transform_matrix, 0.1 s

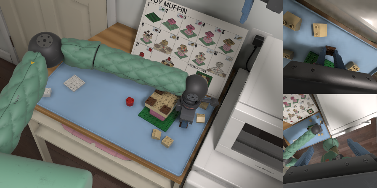R 519 -429 581, 0 0 -100, -48 -88 0, 110. L 601 -316 23, 0 0 -100, -100 7 0, 25. Camera -105 -216 1079, 60 6 -79, 17 -98 5
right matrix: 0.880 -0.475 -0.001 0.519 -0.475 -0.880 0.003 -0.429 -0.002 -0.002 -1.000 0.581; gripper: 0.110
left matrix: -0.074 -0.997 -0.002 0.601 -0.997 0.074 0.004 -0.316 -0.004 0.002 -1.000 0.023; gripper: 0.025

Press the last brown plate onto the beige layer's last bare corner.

left matrix: -0.074 -0.997 0.000 0.601 -0.997 0.074 0.002 -0.315 -0.002 0.000 -1.000 0.028; gripper: 0.013
